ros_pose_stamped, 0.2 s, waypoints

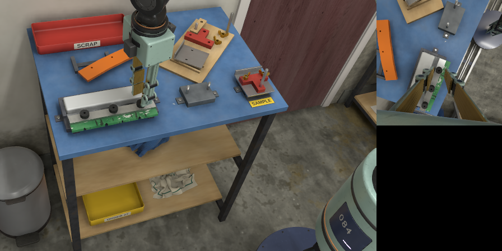R 588 -520 978, 0 0 -100, -23 97 0, 38. Camera 911 261 1869, -35 -54 -76, -91 37 15
pose: {position: {x: 0.5877, y: -0.5198, z: 0.9780}, orientation: {x: 0.114, y: -0.993, z: 0.002, w: 0.000}}
gripper: {position: 0.0381}

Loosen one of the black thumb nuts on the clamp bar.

pose: {position: {x: 0.5885, y: -0.5206, z: 0.9593}, orientation: {x: -0.104, y: -0.995, z: 0.001, w: 0.001}}
